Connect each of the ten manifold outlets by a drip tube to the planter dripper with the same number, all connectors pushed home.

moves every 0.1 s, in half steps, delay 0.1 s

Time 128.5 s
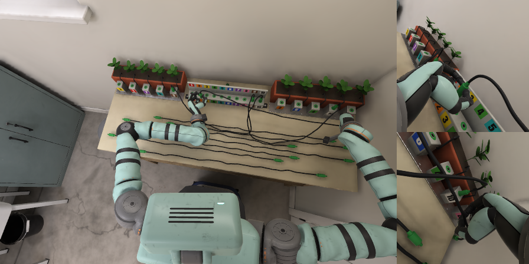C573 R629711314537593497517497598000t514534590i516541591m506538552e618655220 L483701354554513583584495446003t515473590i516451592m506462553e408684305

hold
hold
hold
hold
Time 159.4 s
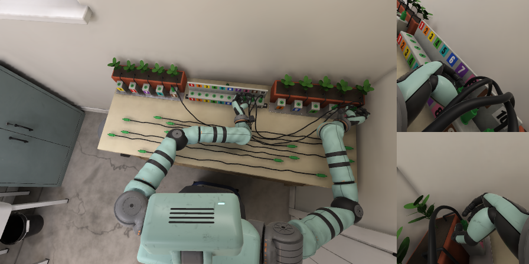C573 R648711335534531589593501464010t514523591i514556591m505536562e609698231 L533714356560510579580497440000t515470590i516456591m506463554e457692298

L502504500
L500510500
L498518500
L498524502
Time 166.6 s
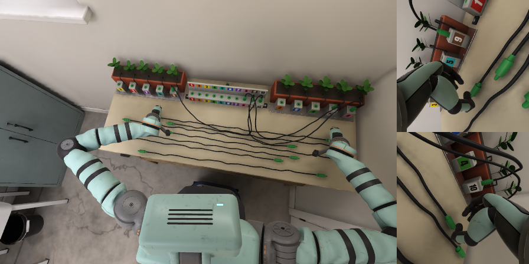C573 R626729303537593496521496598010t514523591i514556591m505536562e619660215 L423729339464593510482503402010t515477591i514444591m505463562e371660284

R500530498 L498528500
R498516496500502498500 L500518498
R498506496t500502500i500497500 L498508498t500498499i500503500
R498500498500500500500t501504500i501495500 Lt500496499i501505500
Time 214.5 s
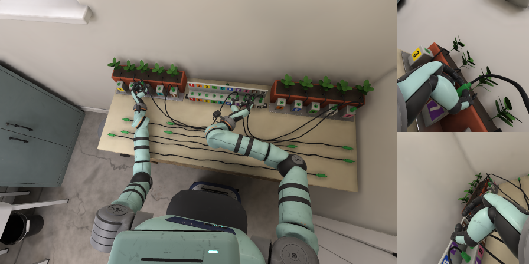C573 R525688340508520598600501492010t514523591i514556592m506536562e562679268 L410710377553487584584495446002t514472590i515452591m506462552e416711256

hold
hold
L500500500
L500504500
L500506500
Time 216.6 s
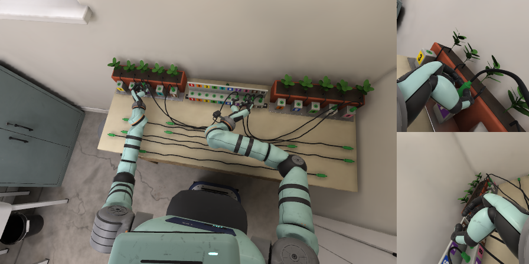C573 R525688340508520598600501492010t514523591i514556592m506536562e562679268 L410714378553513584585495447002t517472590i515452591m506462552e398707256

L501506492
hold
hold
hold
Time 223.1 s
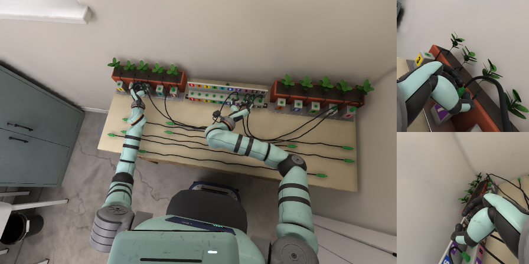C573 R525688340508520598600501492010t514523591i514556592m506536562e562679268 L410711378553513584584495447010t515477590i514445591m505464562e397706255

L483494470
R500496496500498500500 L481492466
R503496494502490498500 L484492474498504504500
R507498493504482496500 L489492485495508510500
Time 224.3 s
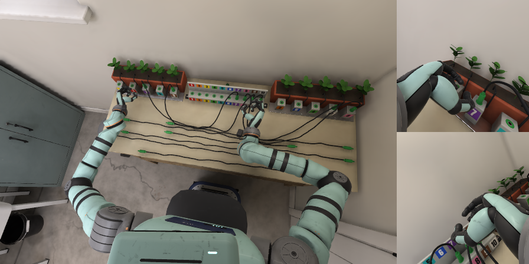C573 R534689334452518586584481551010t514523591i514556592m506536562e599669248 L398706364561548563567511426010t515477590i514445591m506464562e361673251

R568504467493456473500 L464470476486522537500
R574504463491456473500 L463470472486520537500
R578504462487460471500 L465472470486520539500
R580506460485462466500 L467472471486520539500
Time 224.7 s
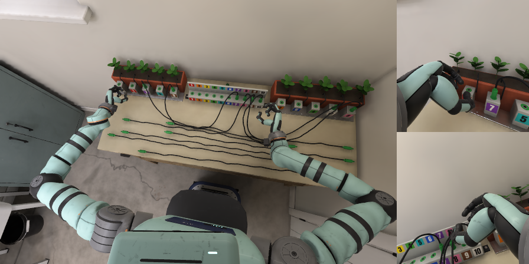C573 R548691326432535565558470576010t514523591i514556592m506536562e613652231 L389701359554569548550519416010t515477590i514445591m506464562e355648252

R581506458481466464500 L469474469488520539500
R577506455479468464500 L471478465488518541500
R571506455480472462500 L477484464488518541500
R567508456478476460500 L483490464488518541500
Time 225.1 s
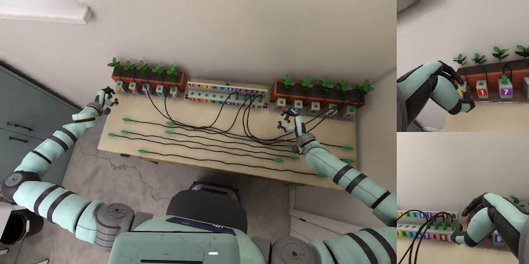C573 R563694317431557544532470590010t514523591i514556592m506536562e617642220 L383697353538585536534523409010t515477590i514445591m506464562e355634252

R558508460476482457500 L491494465488516539500
R548508461476486455500e500454482 L497498468488516539500
R536506463478488454500e497458488 L503502470488516539500
R527506469480494454500 L505504472488516537500
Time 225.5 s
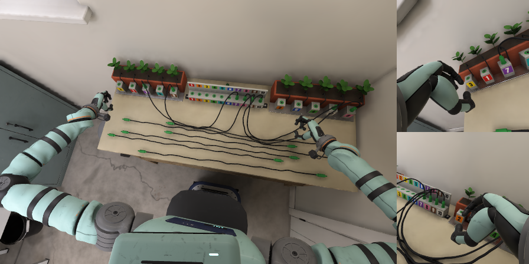C573 R578697306452585521509481598010t514523591i514556592m506536562e617632211 L380696345511597523512522403010t515477590i514445591m506464562e355626249

R521506474481500452500 L508508477489516533500
R512506477483504450500 L512508481489514531500
R506506480485506450500 L512510483491512531500
R503506486487510452500 L512510485491512529500
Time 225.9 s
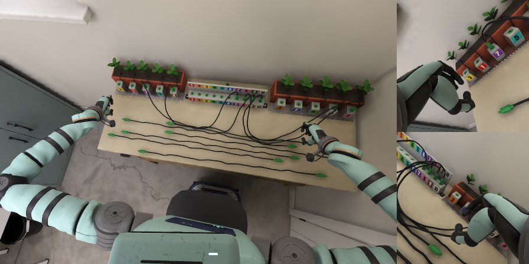C573 R583700301487599508504492600010t514523591i514556592m506536562e617630212 L381699340488598515497515401010t515477590i514445591m506464562e356626250

R499506490489514453500 L509508489491512525500
R497506492492514455500 L509508493492512523500
R496504496494514461500 L507506495494510520500
R496504498495514467500 L504504496496508516500
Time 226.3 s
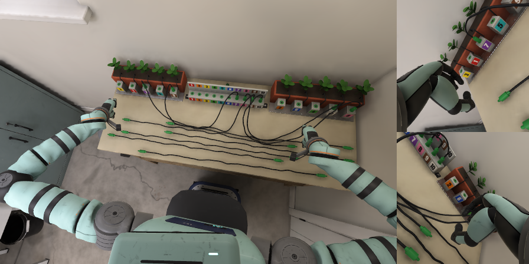C573 R584701299517598501511497599010t514523591i514556592m506536562e617634219 L382701338472595511487508401010t515477590i514445591m506464562e356628253

R496504496497510474500 L502502496497506510500
R498500496498508482500 L500500496497504508500
hold
R500498498
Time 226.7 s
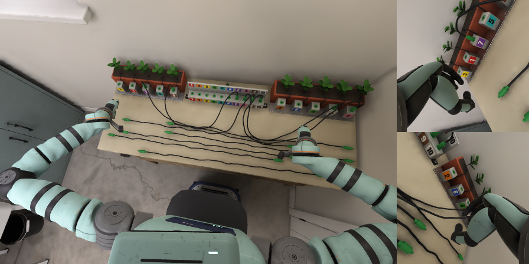C573 R584702299537593496519496598010t514523591i514556592m506536562e615638227 L382702337464593510481503402010t515477590i514445591m506464562e356629254

L502496498
hold
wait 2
R498500498 L498498498
hold
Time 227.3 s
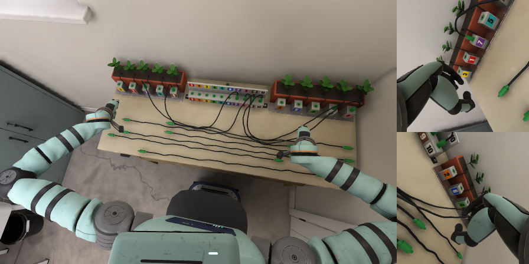C573 R584702299537593496519496598010t514523591i514556592m506536562e615639228 L382702338464593510481503402010t515477590i514445591m506464562e357629254

hold
hold
R500502500 L500502498
R500516500e502530504 L500516498e500520504
R500532498498500500500e504558500 L500532498e498540502
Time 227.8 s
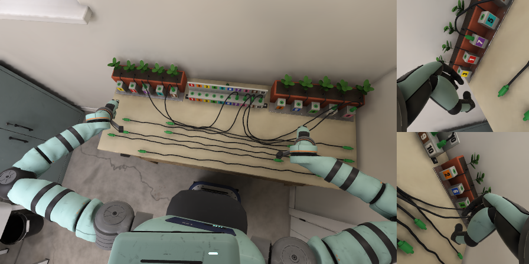C573 R584703299537593496519496598010t514523591i514556592m506536562e615641228 L382703338464593510481504402010t515477590i514445591m506464562e356631255

R502546498e506570501 L502546500498500500500e498552504
R502552500e504572500 L500550500e499552506
R500546498e504564502 L500546498e500546504
R500538496e506558503 L500538498e500540502
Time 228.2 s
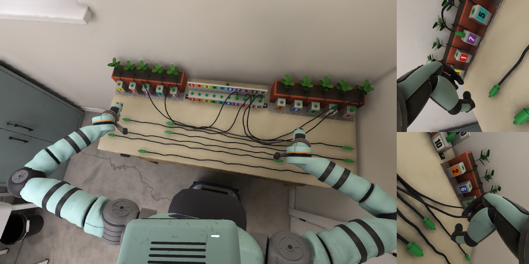C573 R584715299537593495519498598010t514523591i514556592m506536562e616656228 L382714338464593509481502402010t515477590i514445591m506464562e356642255

R500538496e506558503 L500536496e500538504
R500536498e506558503 L500536496e502536504
R500528498e506554503 L500528498e502528502
R500514498e504540500 L500514498502500500500e502516500
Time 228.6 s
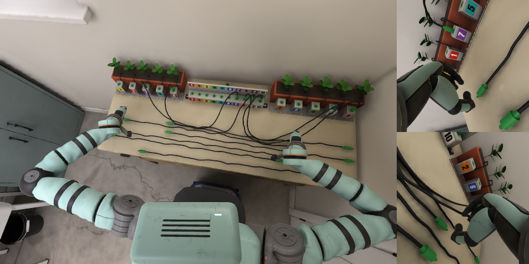C573 R584723299537593495519497598010t514523591i514556592m506536562e617669228 L382723338464593509481503402010t515477590i514445591m506464562e356649256

R500500498502500498500e502520498 L498498498e500504498
Re500506500 L498492496
L501498494
hold
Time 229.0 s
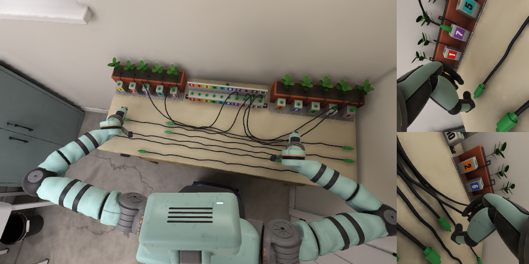C573 R584724299538593496519496598010t514523591i514556592m506536562e618671228 L382724337464593510481504402010t515477590i514445591m506464562e357649255

hold
R499522486500490502500 L500522500
R496542476500480502500 L502542500500502500500
R498540484500486500500 L502542498
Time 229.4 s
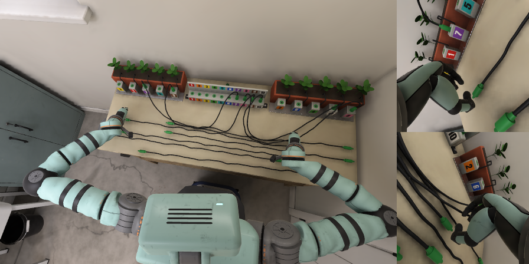C573 R584726298537593497516497599010t514523591i514556592m506536562e618671226 L382726338464593510481503402010t515477590i514445591m506464562e356650256

R500530498 L500530496
R502518502 L500518498
R502508500t500503500i500497500 L500508500t500498500i500503500
Rt500501500i500495500 Lt500495500i501505500
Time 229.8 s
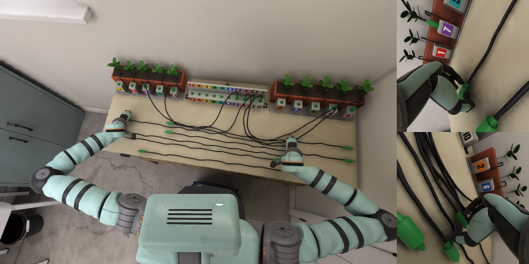C573 R583733297537593500510497599011t514523590i514556592m506536562e618674224 L382734338464593510480503402010t515477590i514445591m506464562e356656258

R502504500t501500500i501494500 L500498498
Rt501500500i501494499 Li501505500
Ri501494499 Li500503500
Ri501495500 Lt500498498i500504498m500500499
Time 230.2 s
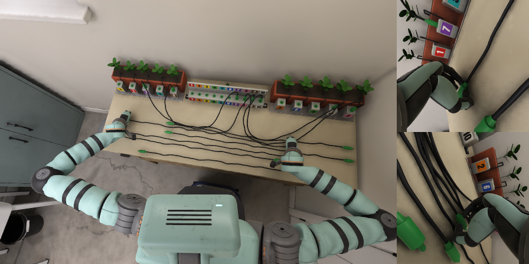C573 R583733297537593499510497599007t514523590i515549592m506536562e618674224 L382734338464593511480503402004t515473591i515449592m506464562e356657258

R502504500i501495500 Lt501493496i502508495m500500498
Ri500499500 Lt502488493i503512492m500500497
Rt502506499i501495497m500500499 Lt501489494i502511493m500500497
Rt502512496i502491494m500500497 Lt501488495i502512494m500500497
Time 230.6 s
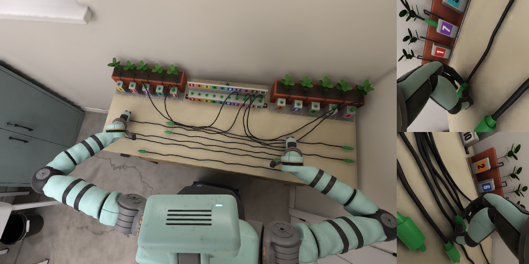C573 R583733297537593499510497599006t513523590i516546592m506536562e618674224 L382734338464593511480503402002t515472589i516451591m506464560e356657258

Rt503515494i503487492 Lt501490496i502511495m500500497
R504504500500500500500t503515493i503487491m500500497 Lt500494498i501507497
R504504502i503486491m500500497 Lt501496499i501505498m500500497
Rt503515493
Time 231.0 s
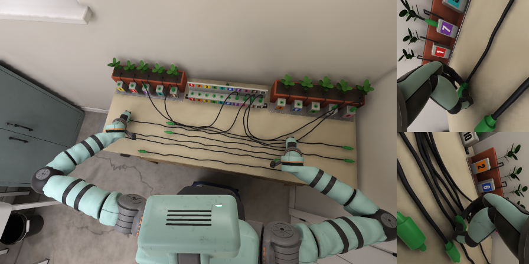C573 R583733297537593499510497599004t513525591i515546592m506537559e618674225 L382734338464593511480503402002t515472590i515451591m506464557e356657258

R504504502t503515492m500500497 Lt501495498m500500498
Lm500499498
R504504500500498500500
R504494500497494508500m500500498 L504486498496506496500
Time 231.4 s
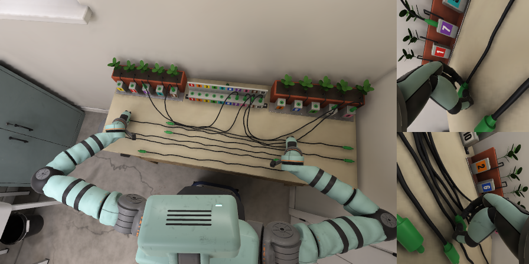C573 R583733297537593499509497600004t513525591i516546592m506537556e618674225 L382734338464593511480503402003t515473590i515451591m506463554e356657258

R506480503494490516500 L508474497493514491500
R511458507496486524500t502514493i502486491m500500498 L519456494494520481500
R513436511499484532500t502510496i502490495m500501498 L529440491497522474500
R514424517504486537500t501511495i502489494 L547432489500522464500t500493497i501507496
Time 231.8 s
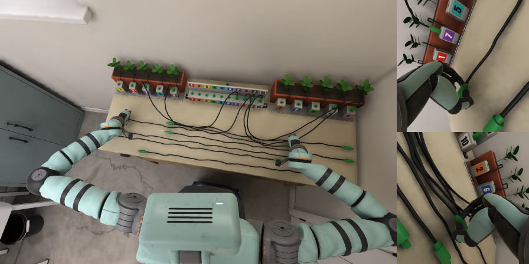C573 R584728299524597498501501600003t514525591i516546593m506537554e619662219 L385728337475596510470502405003t515473590i515451592m506463553e357647254

R516420524510490539500t501513494i502488492 L563428488502522456500t501492496i502508495
R518424526514494540500t501514493i503486491 L573432493505518454500t501490496i502509495
R519432528516498538500t502515492i504485490 L577442496504512456500t501489495i502510494
R517440530519502536500t502516492 L585448496505510454500t501488494i501512493
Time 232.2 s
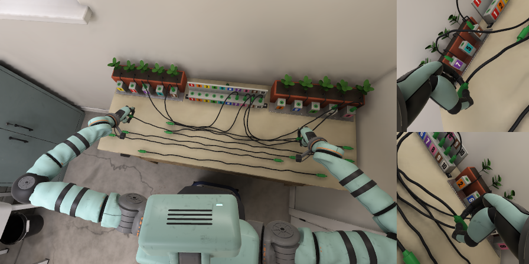C573 R587711304495600507495493600004t514525591i515546593m506538553e618650211 L400713336507599514459515410002t515472590i516451591m506463553e358639251

R517446530521506536500 L591452499503508452500i502512493
R517448530522510538500 L599456500503506450500t502487494i501513493
R517450530522512540500 L606458502503504448500
R517458530522512540500 L610464507501502448500
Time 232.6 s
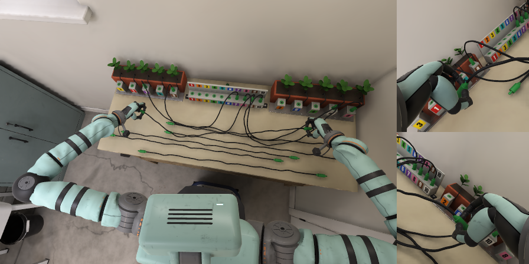C573 R590699312469592523505477597004t514525591i515546593m506538553e617647209 L421703336542590515463532413002t514472589i516451591m506463553e357644254

R517466532522516540500 L614470509499500448500
R515472532522518538500 L613476513499498450500
R515480530520520538500 L615482513499496452500
R514488525518524540500 L613488515497494453500
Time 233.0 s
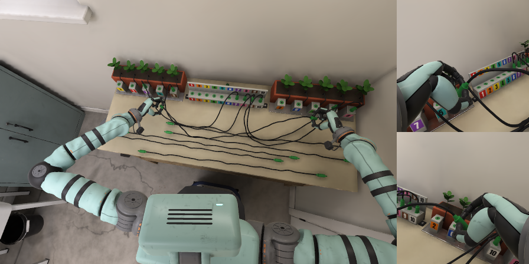C573 R593692320448574542525466591004t514525591i515546593m506538553e618653210 L447696339572567515478543412002t514472590i517452592m506463553e360654268

R512492525520526540500 L613492517495492453500
R510496523518530540500 L609498519492486455500
R506504523516532540500 L604504520492482457500
R502510522515534536500 L596510522490480461500
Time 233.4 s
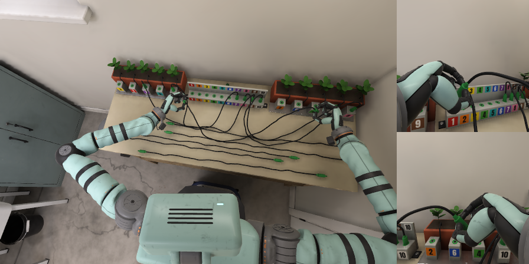C573 R596690327440550562553467578004t514525591i515546593m506538553e619663211 L472695344590540519500542409002t514472590i517452592m506463553e372669285

R502514520513538533500e499522530 L588512523487476465500
R500516516511540531500 L580516522487472469500
R499518514509542529500 L572518519487470471500
R499524512505546527500 L563522518484466476500i501514492m500499499
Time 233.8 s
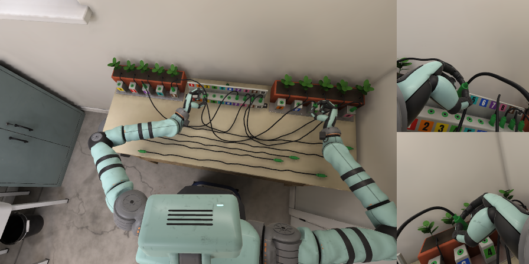C573 R596693332448531580577476559004t514525591i515546593m506538553e619666215 L490697349593521531523532408002t514472590i517452592m506463553e386681294

R497522512502548524500 L554520519482462480500
R495522512500548520500 L544520518481460484500e592546523
R495522510500550516500 L535518515481458488500e593536519
R495518510499552514500 L527518513481456492500e591528513
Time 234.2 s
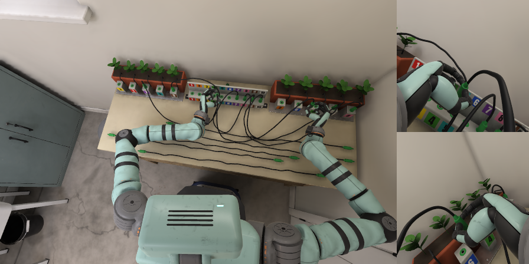C573 R597700336478521595597493524004t514525591i515546593m506538553e616681227 L504703354582513555554513417002t514472590i517452592m506462552e411695301

R493514509497552512500 L521512510480454496500e592514507
R493512507495546510500 L514512505480458498500e582506504
R493508505495540506500 L508508505484462500500e570496503
R496504504496532504500 L502506504488470503500
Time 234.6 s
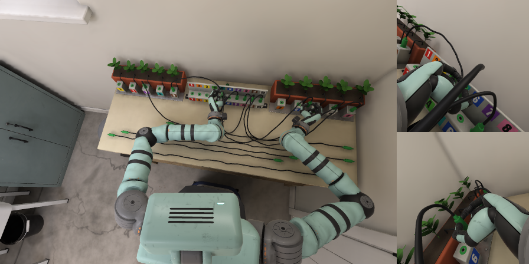C573 R597704338511524596599501488004t514525591i515546593m506538553e610689241 L508707357562521575577501436002t514472590i517452592m506462552e429696303

R496502504498524502500 L500502502492480501500
R496500502498512500500 L500500500496488500500
R498496498500504500500 L498498498498496500500
hold
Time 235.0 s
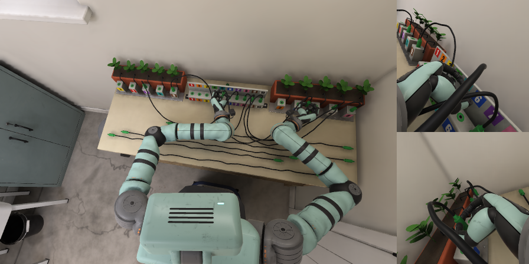C573 R597705339525526593597502474004t514525591i515546593m506538553e607690246 L508708358551526582585498447002t514472590i517452592m506462552e434695303

hold
hold
hold
R496496500 L496498500
R494494499 L494496499
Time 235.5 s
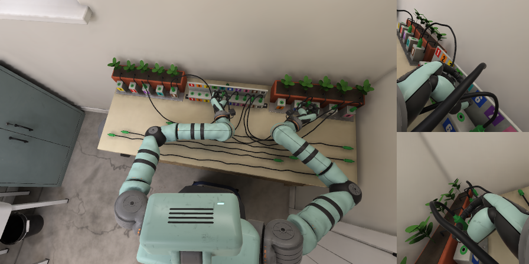C573 R597705339525526593596502474004t514525591i515546593m506538553e607690246 L508708358552526582585498447002t514472590i517452592m506462552e434695303

hold
hold
hold
hold
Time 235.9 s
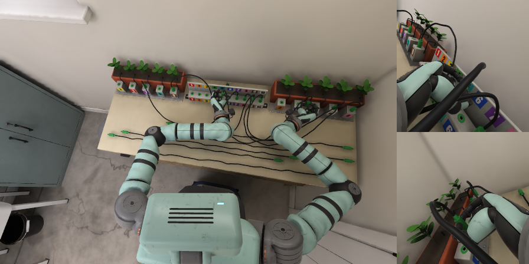C573 R597705339525526593596502474004t514525591i515546593m506538553e607690246 L508708358552526582585498447002t514472590i517452592m506462552e433695303

hold
R491504507506500497500 L510502501500498500500
R484510515515500495500 L524506502500494500500
R484516519519500494500 L528508503500494500500
